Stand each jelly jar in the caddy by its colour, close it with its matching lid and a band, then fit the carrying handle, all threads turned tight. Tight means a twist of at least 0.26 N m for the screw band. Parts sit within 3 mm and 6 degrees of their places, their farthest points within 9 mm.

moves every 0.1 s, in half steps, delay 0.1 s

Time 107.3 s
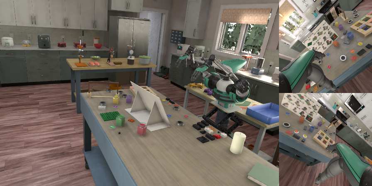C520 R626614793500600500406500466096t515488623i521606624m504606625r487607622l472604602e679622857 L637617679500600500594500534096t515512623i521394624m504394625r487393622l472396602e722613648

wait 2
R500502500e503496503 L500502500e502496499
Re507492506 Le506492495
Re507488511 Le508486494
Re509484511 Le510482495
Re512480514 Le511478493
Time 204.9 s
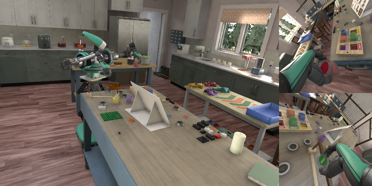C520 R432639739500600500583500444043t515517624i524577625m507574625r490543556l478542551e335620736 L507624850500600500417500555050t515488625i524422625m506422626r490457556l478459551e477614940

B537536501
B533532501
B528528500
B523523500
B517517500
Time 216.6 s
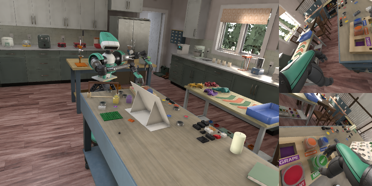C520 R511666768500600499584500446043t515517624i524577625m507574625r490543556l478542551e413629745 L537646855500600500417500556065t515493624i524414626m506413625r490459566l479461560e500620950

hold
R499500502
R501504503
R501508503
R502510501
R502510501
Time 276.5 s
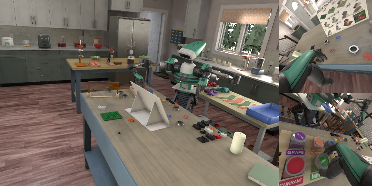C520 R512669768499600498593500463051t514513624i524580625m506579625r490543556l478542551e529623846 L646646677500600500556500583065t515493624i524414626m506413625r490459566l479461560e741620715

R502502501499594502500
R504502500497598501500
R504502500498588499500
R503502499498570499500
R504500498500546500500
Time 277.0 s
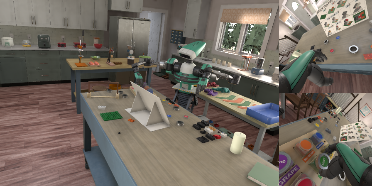C520 R512669768498600499542500409051t513513624i524579625m506579625r490543556l478542551e536623865 L646646677500600500555500583065t515493624i524414626m506413625r490459566l479461560e741620715

R504500498500522500500
Rt506525496i498487498
hold
hold
R503502499500512500500
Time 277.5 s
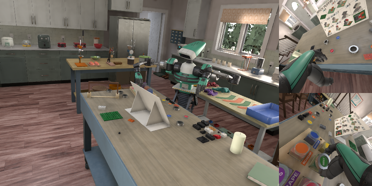C520 R512669768498600499533500406051t515513624i524579625m506579625r490543556l478542551e537622867 L646646677500600500555500583065t515493624i524414626m506413625r490459566l479461560e741620715

R503502499500532500500t504527495i499486498m500490498
R503502499500560500500
R504502500500588500500
R504502500500604500500
R503502499500610500500
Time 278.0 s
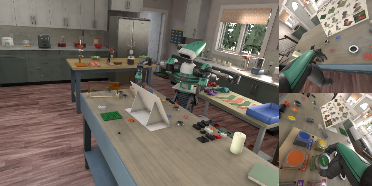C520 R512669768498600500486500401051t514514624i524580625m506579625r490543556l478542551e540622872 L646646677500600500555500583065t515493624i524414626m506413625r490459566l479461560e741620715

R503502499500610500500t505525495
R504502498501612503500
R504502498501612503500
R502502497502612501500
R501502498500612500500
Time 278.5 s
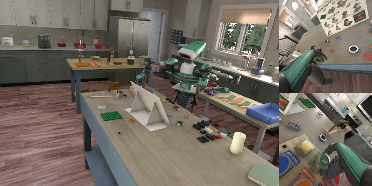C520 R512669768499600502411500455051t515514624i524580625m506580626r490543556l478542551e537622867 L646646677500600500555500583065t515493624i524414626m506413625r490459566l479461560e741620715

R501502498502612501500t504523496i498486498
R501502498502600501500
R501502498502580501500
R501502498502552501500
R501502498502524501500
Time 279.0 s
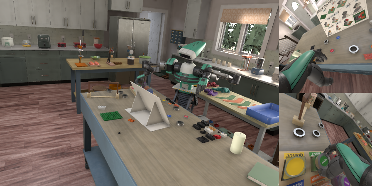C520 R512670768501600502407500536051t516514624i523580625m506580626r490543556l478542551e529627845 L646646677500600500555500583065t515493624i524414626m506413625r490459566l479461560e741620715

hold
Rt502523496m500491498
hold
Rt501512498i500493499m500495499
R501502498497498501500t501500500i500499500m500499500
R500502500496494500500t500499500i500501500m500501500
R500502500497492501500t500498500i500501500m500501500
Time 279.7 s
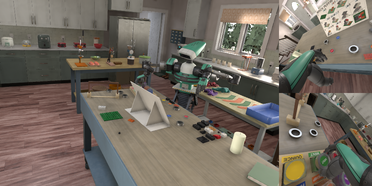C520 R512670768500600501409500541053t516512624i524581625m506580626r490543556l478542551e529627843 L646646677500600500555500583065t515493624i524414626m506413625r490459566l479461560e741620715

R501500498500482500500t500499500i500502500m500502500
R501500498500466500500t500498500i500503500m500503500
R500500500500444500500t500493500i500508500m500508500r500498504l501498502
R499500502500422500500i500506500m500508499r500499503l500499503
R498498503498406499500t499496500i500502500m500504499r500498507l501498505
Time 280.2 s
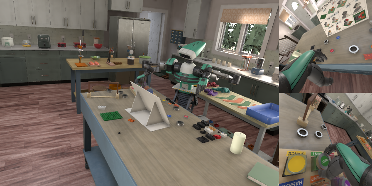C520 R512670768500600501402500518061t516509624i524586625m506585626r490543556l478542551e530626849 L646646677500600500555500583065t515493624i524414626m506413625r490459566l479461560e741620715

R498498503498400499500i500499500r500500504l500499504
R499498502498400499500m500499500r500500504
R498498499498400499500r500500502l500500502
R498498499498400499500r500500502
R497498498498400499500r500500502l501500502
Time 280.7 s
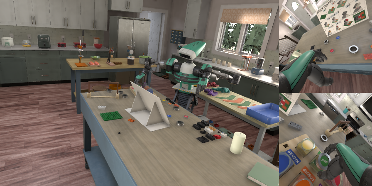C520 R512670768500600501422501437068t515505624i524588625m506589625r490541563l478540557e538622869 L646646677500600500555500583065t515493624i524414626m506413625r490459566l479461560e741620715

R497498498498400499500
R497498498498400499500r500499501
R497498498498400499500r500499501
R498498499498400499500
R499498497498400499500
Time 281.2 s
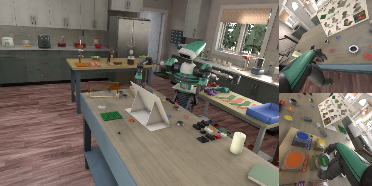C520 R511670768499600501498501400068t515505624i524588625m506589625r490541566l479540559e539621870 L646646677500600500555500583065t515493624i524414626m506413625r490459566l479461560e741620715

R499500497498400499500
R502500497498410499500t500502500i500499500m500499500e467512428
R501500498500428500500t500512500i500494500m500495500r500500499
R500496500500454500500t500503500i500497500m500498500r500500501
R502500501500478500500t500509500i500495500m500495500r500500499
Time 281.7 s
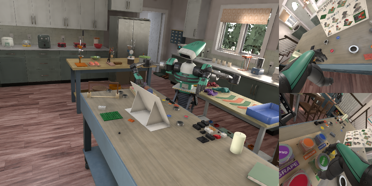C520 R511670767500600499570500429063t515508624i524587625m506587625r490540566l479540559e532624855 L646646677500600500555500583065t515493624i524414626m506413625r490459566l479461560e741620715

Rt500497500i500501500m501500500r500500501
R500500500502500501500t500497500
Rt500496500m500501500
hold
Rt500505500i500495500m500495500
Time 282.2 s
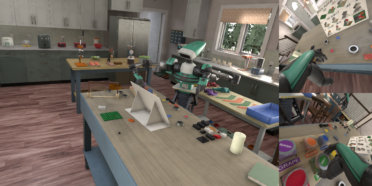C520 R511670767500600500577500436061t515509624i524585625m507585625r490540566l479540559e531625853 L646646677500600500555500583065t515493624i524414626m506413625r490459566l479461560e741620715

hold
R501500503i500495500m500495500
Rt500501500i500499500m500499500
Rt501519497i499490499m500492498r500500498l500500499
Rt504539490i498480497m499483496r500500497l500500498
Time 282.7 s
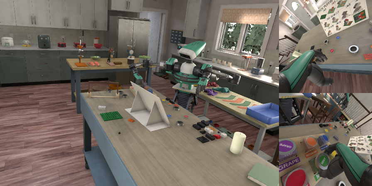C520 R511670767500600500577500436054t515511624i524582625m506580625r490540566l479540559e531625853 L646646677500600500555500583065t515493624i524414626m506413625r490459566l479461560e741620715

Rt506552480i498472494m499476492l501500497
Rt505549482i498474494m499478493r500500497
R503498499500502500500t505546484i498473494r500500497l501501498
R503498499500506500500t504540488i498477496m500481495l500500498
R503498499500518500500t503532492i498482497m501485497r500500497l500500498
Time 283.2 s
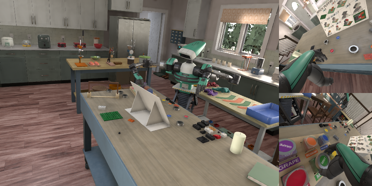C520 R511670768500600500576500435050t514514624i524580625m505578624r490540562l479540555e531625853 L646646677500600500555500583065t515493624i524414626m506413625r490459566l479461560e741620715

R500500500500534500500t503524495i498486498m501490498l500500498
R502500501500556500500t503517498i498490499m500493499r500501497l500501498
R501500503500578500500t504513499i498492499m499495499r500501497l500501498
R501500503499594502500t504510499i499494499m500496499l500501498
R501500503499600502500t504509500i499495500m500497500r500501498
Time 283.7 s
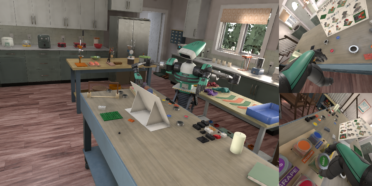C520 R511670768500600501540501408052t514512624i524580625m506579625r490541558l478541552e534623862 L646646677500600500555500583065t515493624i524414626m506413625r490459566l479461560e741620715

R502500504500600500500t503515498i499492499m500495499r500502499
R502502504500598500500t504524496i499487499m500490498r500501500l501500501e520494537
R503502502500598500500t505536491i498480497m500483496
R504502500499600502500t505537490i498479496m500482495r500501500l501500500
R504500500499602502500t505536491l500500499
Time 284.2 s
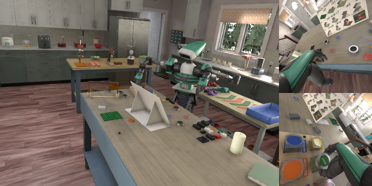C520 R511670768500600500455500411050t514514624i524580625m506579625r490542557l479541552e540621873 L646646677500600500555500583065t515493624i524414626m506413625r490459566l479461560e741620715

R504500500502602501500t505533492i498481497m499484496r499501499
R503502499502602501500t505529494i499484498m500487497
R503502499502602501500t505523496i499486499m500489498
R503500499502602501500t505519497i499489498m500491498r500500499l500501500e460514413
R504500498502602501500t504516498i499490499m500493499
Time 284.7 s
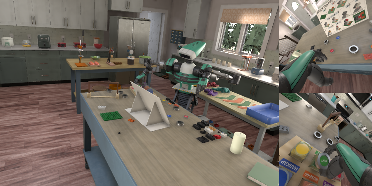C520 R512670769501600499401501487051t515514624i524581626m506579625r490543556l478542551e533625858 L646646677500600500555500583065t515493624i524414626m506413625r490459566l479461560e741620715

R504500498502592501500t503514499
R504500498502574501500t503517498i499488499m500492499
R502500497503550499500t504523496i498486498m500489497
R501500498503524499500t504529494i498483498m500486497
R501500498i498482497m500486496
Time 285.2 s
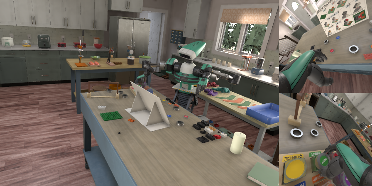C520 R512670768500600500409500541051t515514625i524581625m506579625r490543556l478542551e529627844 L646646677500600500555500583065t515493624i524414626m506413625r490459566l479461560e741620715

Rt504530493
Rt504529494
Rt502516498i499491499m500493499
R501500498500498500500t500501500i500499500m500499500
R501500498500496500500t500499500i500501500m500501500
R501500498500492500500t500498500i500501500m500501500
R501500498500482500500t500498500i500502500m500502500
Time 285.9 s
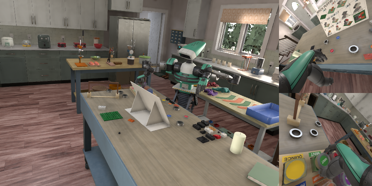C520 R512670768500600500408500539055t515512625i524583626m506581625r490543556l478542551e529627843 L646646677500600500555500583065t515493624i524414626m506413625r490459566l479461560e741620715

R500500500500464500500t500498500i500502500m500502500
R499500502500440500500t500493500i500507500m500508500r500499502l500499501
R499500502501414498500i500505500m500508500r500498506l501498505
R498500503500398500500t500496500i500503500m500505500r500499505l500499503
R498500503500390500500r500499503l501498505
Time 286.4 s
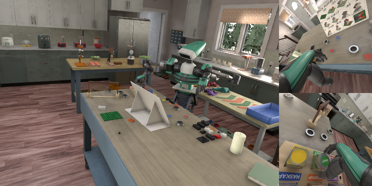C520 R512671768500600501402501482069t514505625i524589626m506590625r490541561l478540554e533624859 L646646677500600500555500583065t515493624i524414626m506413625r490459566l479461560e741620715

R499498502498390499500m500499500r500498504l500500503
R498498499498390499500
R497498498498394499500l500500502
R496498500498398499500r500500502
R496498500498402499500
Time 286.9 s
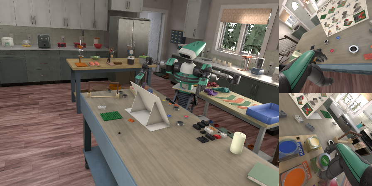C520 R512671768500600502457501410068t514505625i524589626m506589625r490539565l478540558e540621873 L646646677500600500555500583065t515493624i524414626m506413625r490459566l479461560e741620715

R497498498497402498500r500501501l501500501
R499500497498400499500
R499500497498394499500l501499501
R499500497498392499500i500499500m500498500
R499498497499406497500t501502500
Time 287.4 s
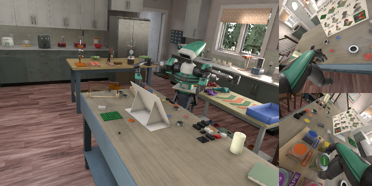C520 R511671768500600500544500410068t514505625i524589626m506588626r490540566l479539560e535623863 L646646677500600500555500583065t515493624i524414626m506413625r490459566l479461560e741620715

R501498498500428500500t501518499i499491500m500491499r500500498l500500498e473506438
R500498500500458500500t500503500i500497500m500498500r500500501l500501500
R502498501500482500500t501513499i500492500m500492499r500500499l500500499
Rt499495500i501502500m500503500r500500501l500500501
Rt500495500i500502500
